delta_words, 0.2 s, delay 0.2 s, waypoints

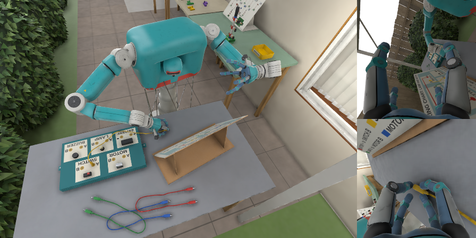R -52 861 568, 63 75 22, -73 47 49, 24, tips 0 -19 123, 18 0 123, 0 18 123, -20 0 123. L 239 519 622, -97 7 -22, -17 42 89, 126, tips 0 73 123, 73 0 123, 0 -73 123, -73 0 123. Base. Camera 880, 2 80 60, 100 -3 0

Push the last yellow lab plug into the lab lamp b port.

R down 3 away 2 ccw 1 close 9t500508500i499500501m500499501r507500500 L right 0 B500500500
